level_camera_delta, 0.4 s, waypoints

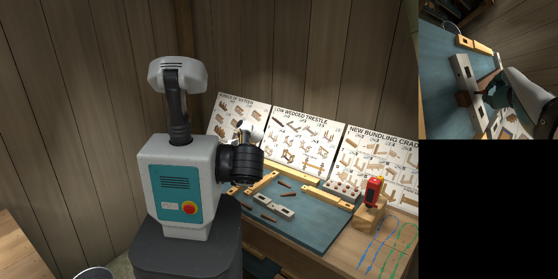R 59 855 1386, -4 90 43, -100 -6 4, 0, tips 15 38 124, 15 62 125, 7 45 63, -10 43 56, -22 42 51. Base. Camera 960, -3 47 88, 100 7 0

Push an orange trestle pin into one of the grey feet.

R500507499500500501499t501516494i503485495m500500500r500500500l501500501 B500500499
